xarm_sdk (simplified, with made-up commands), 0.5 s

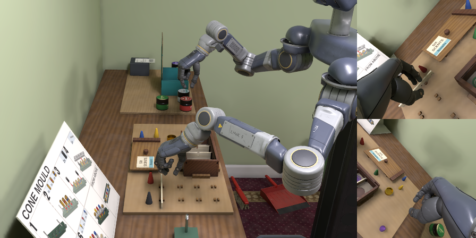R 481 -249 218, 0 0 -100, 96 27 0, 6, tips 15 32 125, 16 61 125, 6 43 75, -10 40 66, -21 39 60. L 556 163 80, 1 -1 -100, -96 29 -1, 15, tips 15 -32 124, 23 -61 125, 6 -62 125, -10 -41 66, -22 -39 59. Base. Camera 602 1225 755, -5 -91 -42, -100 4 4
right.set_servo_cartesian([480.8, -249.2, 218.2, -179.8, -0.1, 105.5])
right.set_gripper_position(51)
right.move_thumb(15.3, 31.6, 124.7)
right.move_index(15.8, 61.5, 124.9)
right.move_middle(6.0, 43.4, 74.7)
right.move_ring(-9.9, 39.9, 66.0)
right.move_little(-21.4, 39.0, 60.0)
left.set_servo_cartesian([555.6, 162.8, 80.4, -179.3, -0.4, -106.6])
left.set_gripper_position(132)
left.move_thumb(15.0, -31.7, 124.2)
left.move_index(23.3, -61.3, 125.5)
left.move_middle(6.4, -61.9, 125.0)
left.move_ring(-9.8, -40.5, 66.2)
left.move_little(-21.7, -39.3, 59.4)
base.move(0.0, 0.0, 0.0)

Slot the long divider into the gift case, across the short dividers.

right.set_servo_cartesian([480.7, -249.1, 217.8, -179.8, -0.1, 105.5])
right.set_gripper_position(53)
right.move_thumb(15.4, 31.7, 124.8)
right.move_index(15.6, 61.9, 125.0)
right.move_middle(6.0, 43.3, 74.7)
right.move_ring(-9.9, 40.2, 66.1)
right.move_little(-21.2, 39.0, 60.2)
left.set_servo_cartesian([582.5, 195.5, 61.3, -179.7, 0.3, -90.6])
left.set_gripper_position(133)
left.move_thumb(15.0, -31.5, 124.2)
left.move_index(23.4, -60.9, 126.2)
left.move_middle(6.4, -62.0, 125.0)
left.move_ring(-9.8, -40.5, 65.7)
left.move_little(-21.4, -39.2, 59.2)
base.move(0.0, -0.1, 0.0)
